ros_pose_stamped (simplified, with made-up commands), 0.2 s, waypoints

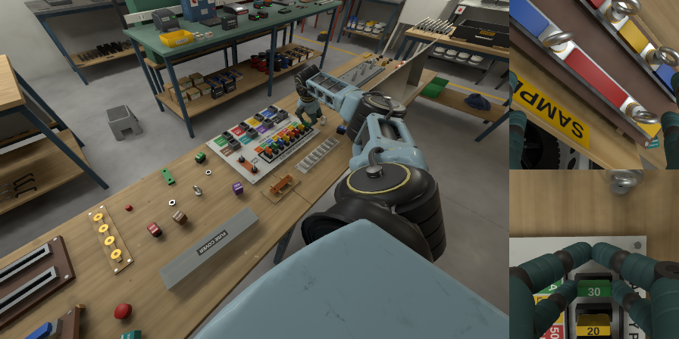R 433 -709 940, -1 -38 -93, -100 2 0, 0, tips 19 -9 128, 19 6 127, -19 20 131, -19 -20 132. L 335 400 1083, 0 0 -100, 68 -73 0, 112, tips 19 66 131, 19 -66 131, -19 -66 131, -19 66 131. Base. Head -45 51. Camera 104 -50 1448, 45 -45 -77, -70 -71 0
right_pose: {position: {x: 0.4330, y: -0.7091, z: 0.9403}, orientation: {x: 0.687, y: -0.701, z: 0.134, w: 0.136}}
right_gripper: {position: 0.0000}
right_thumb: {thumb_x: 0.0186, thumb_y: -0.0085, thumb_z: 0.1279}
right_index: {index_x: 0.0186, index_y: 0.0057, index_z: 0.1269}
right_middle: {middle_x: -0.0186, middle_y: 0.0197, middle_z: 0.1314}
right_ring: {ring_x: -0.0186, ring_y: -0.0197, ring_z: 0.1316}
left_pose: {position: {x: 0.3347, y: 0.4000, z: 1.0825}, orientation: {x: 0.930, y: 0.367, z: -0.001, w: 0.001}}
left_gripper: {position: 0.1117}
left_thumb: {thumb_x: 0.0186, thumb_y: 0.0661, thumb_z: 0.1311}
left_index: {index_x: 0.0186, index_y: -0.0661, index_z: 0.1310}
left_middle: {middle_x: -0.0186, middle_y: -0.0661, middle_z: 0.1310}
left_ring: {ring_x: -0.0186, ring_y: 0.0661, ring_z: 0.1310}
base: {forward: 0.0000, left: 0.0000, turn_left: 0.000}
head: {pan: -0.780, tilt: 0.887}

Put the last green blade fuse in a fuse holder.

right_pose: {position: {x: 0.4341, y: -0.7113, z: 0.9327}, orientation: {x: 0.690, y: -0.699, z: 0.133, w: 0.134}}
right_gripper: {position: 0.0091}
right_thumb: {thumb_x: 0.0186, thumb_y: -0.0120, thumb_z: 0.1292}
right_index: {index_x: 0.0186, index_y: 0.0100, index_z: 0.1280}
right_middle: {middle_x: -0.0186, middle_y: 0.0078, middle_z: 0.1278}
right_ring: {ring_x: -0.0186, ring_y: -0.0076, ring_z: 0.1280}
left_pose: {position: {x: 0.3355, y: 0.3982, z: 1.0832}, orientation: {x: 0.930, y: 0.367, z: -0.001, w: 0.000}}
left_ring: {ring_x: -0.0186, ring_y: 0.0662, ring_z: 0.1310}
base: {forward: 0.0000, left: -0.0002, turn_left: 0.000}
